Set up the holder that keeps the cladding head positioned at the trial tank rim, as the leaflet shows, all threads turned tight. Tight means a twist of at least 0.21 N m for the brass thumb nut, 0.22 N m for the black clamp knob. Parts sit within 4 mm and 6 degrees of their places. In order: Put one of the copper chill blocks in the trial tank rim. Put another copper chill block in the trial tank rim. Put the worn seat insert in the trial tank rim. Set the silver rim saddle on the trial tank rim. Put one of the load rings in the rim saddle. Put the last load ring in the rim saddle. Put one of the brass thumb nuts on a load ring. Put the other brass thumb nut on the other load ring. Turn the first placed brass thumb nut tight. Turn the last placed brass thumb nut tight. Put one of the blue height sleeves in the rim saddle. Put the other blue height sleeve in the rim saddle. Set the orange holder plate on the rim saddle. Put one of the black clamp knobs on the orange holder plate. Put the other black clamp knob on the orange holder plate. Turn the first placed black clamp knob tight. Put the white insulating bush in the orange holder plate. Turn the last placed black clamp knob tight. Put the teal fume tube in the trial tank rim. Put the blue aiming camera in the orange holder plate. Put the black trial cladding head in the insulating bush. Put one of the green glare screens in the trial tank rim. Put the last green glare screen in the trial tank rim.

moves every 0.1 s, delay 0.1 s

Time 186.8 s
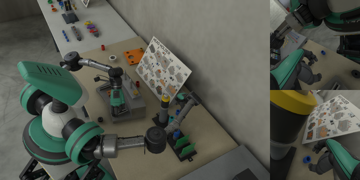C548 R570773465500600500480500598042t515518625i524575625m507575625r490540566l479539559e524723378 L473753434500600500506500600042t515482624i524425626m506425625r490459566l478461559e416722507

L497526442500528500500e541511462
L497528450499525500500e534506464
L497529461499522499500e527501468
L498529473500517499500e518504476
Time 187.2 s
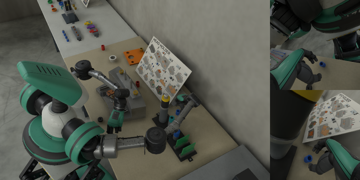C548 R570775465500600500480500598042t515518625i524575625m507575625r490540566l479539559e524724378 L471764412499600500543500590042t515482624i524425626m506425625r490459566l478461559e431724492

L499526483500512499500e512509483
L499520492500507500500
L499515497
hold
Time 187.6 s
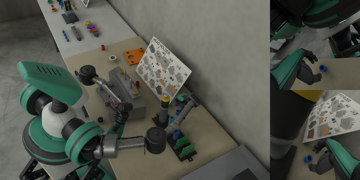C548 R570775465500600500480500598042t515518625i524575625m507575625r490540566l479539559e524724378 L471774405499600500557500582042t515482624i524425626m506425625r490459566l478461559e434727487

L500502500
hold
hold
L499504499
L497509499
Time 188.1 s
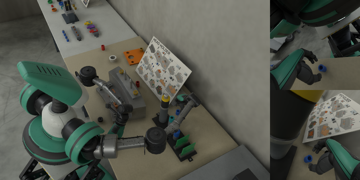C548 R570775465500600500480500598042t515518625i524575625m507575625r490540566l479539559e524724378 L471775405500600500556500583042t515482624i524425626m506425625r490459566l478461559e434728487

L496514499
L496516499499499499500
L497517499
L499515500t500497500i500504500m500502501
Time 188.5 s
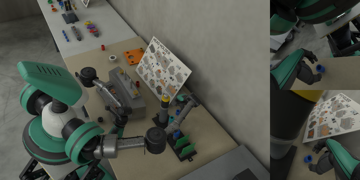C548 R570775465500600500480500598042t515518625i524575625m507575625r490540566l479539559e524724378 L470781405500600500556500583042t515482624i524425626m506425625r490459566l478461559e433731488

L499512500t500492500i500510500m500508501
L500508500t500488500i500513500m500512500
Lt500489500i499512500m500513500
Lt500490500m500506500
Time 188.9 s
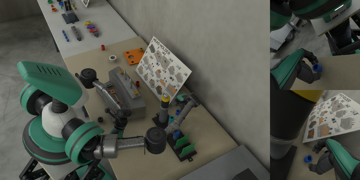C548 R570775465500600500480500598042t515518625i524575625m507575625r490540566l479539559e524724378 L469786405500600499556500583023t515473624i524436626m506434626r490459566l478461559e433733488

Lt500494498i499505498m500503498
Lt502480493i498510496m499508495r500500498l501500498
Lt503469487i497516494m499514493r500500497
Lt504467486i497516493m499515493l501500497
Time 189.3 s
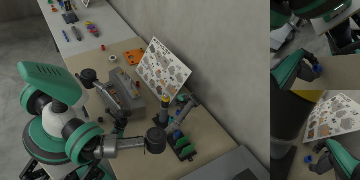C548 R570775465500600500480500598042t515518625i524575625m507575625r490540566l479539559e524724378 L469786405501600499556500583020t515472624i524438626m506436625r490459565l479461558e433733488

Lt504467486i497517493m500516493r500500497
Lm500517492r500500497l501500498
Lt503471488i498515494m500515493l500500498
Lt502478492i498512496m500512495r500500497l500500498
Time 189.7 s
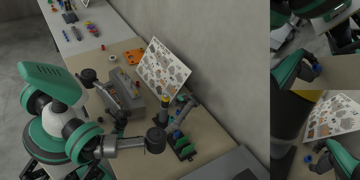C548 R570775465500600500480500598042t515518625i524575625m507575625r490540566l479539559e524724378 L469786405500600499556500583018t516470624i524439625m505436625r490459561l479461555e433733488

L499497500i498511496l500500498
L499493500t501479492m500511495r500499497l500499498
L500489500l500499498
L501485502500498500500
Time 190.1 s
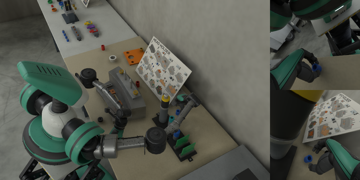C548 R570775465500600500480500598042t515518625i524575625m507575625r490540566l479539559e524724378 L469783405501600499556500583018t515471624i524439625m505436625r490459558l479460552e433733488

L501481505501495500500t502477492m500512495r500499498l500499499
L503477513500490500500
L506474522500485500500
L509472533500479501500
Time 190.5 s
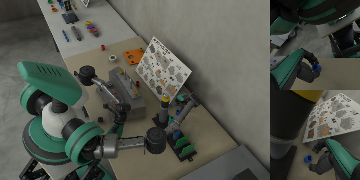C548 R570775465500600500480500598042t515518625i524575625m507575625r490540566l479539559e524724378 L471775410501600500545500590018t515471624i524439625m505436625r490458556l478459551e430729493

L512470541500474501500
L514469547500471500500e468482532
L515467552500469500500t502474490i498513495m500513494r499499500l500499500e465479530
L515466553500468500500t503470488i497515495m500515494e465478526
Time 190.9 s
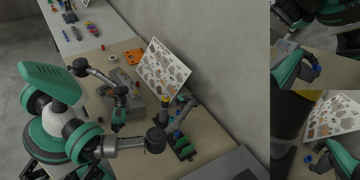C548 R570775465500600500480500598042t515518625i524575625m507575625r490540566l479539559e524724378 L477762428500600500507500600018t515471624i524439625m505436625r490458556l478459551e418722505

L515465554500467500500t503467486i497516494m500517493e465479522
L515466554500467500500e467480518
L515465554500467500500t503468486m500517492e469480514
L515466554501467500500e473480510
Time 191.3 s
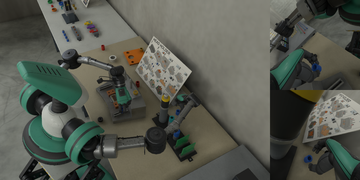C548 R569775465500600500480500598042t515518625i524575625m507575625r490540566l479539559e524724378 L483749450500600499462501592018t515470624i524440625m505435625r490457556l478458551e405714513

L515465553501467500500e476478506
L515466553500468500500t503470487e480479503
L515467552500469500500e485478500
L514470549501471500500
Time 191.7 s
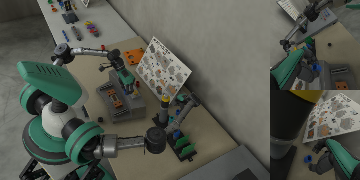C548 R569775465500600500480500598042t515518625i524575625m507575625r490540566l479539559e524723378 L490735471500600499425500566017t515470623i524440625m505435625r490457556l478458551e396706515

L512473543501474500500t503471488i497515494m500517492
L511478537501478500500
L509485531501482500500
L506494523501487499500
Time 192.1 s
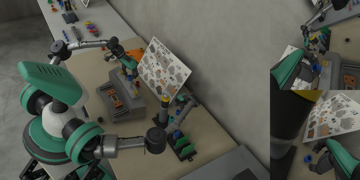C548 R570775465500600500480500598042t515518625i524575625m507575625r490540566l479539559e524724378 L495726487500600500408500539017t515470623i525440625m505435625r490457556l478458551e395701514

L504503514500492499500
L502507507
hold
L500501500501500500500
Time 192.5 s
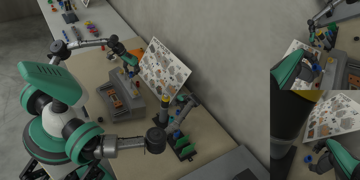C548 R570775465500600500480500598042t515518625i524575625m507575625r490540566l479539559e524724378 L497728491500600500405500532017t515470623i525440625m505435625r490457556l478458551e394701515

hold
hold
R499504500e500498501 L498502498500501499500t503472489i496514495m500516493
R498508500 L496504497500501498500
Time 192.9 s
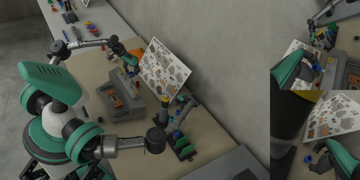C548 R569775465500600500480500598042t515518625i524575625m507575625r490540566l479539559e524724378 L496728490501600500405501533017t515470624i525440625m505435625r490457556l478458551e394701515

R498512501 L495505498
R499515500 L496506498500500499500
R500516500 L498506499500500499500
R500514500t500504500i500497500m500498500 L500508499
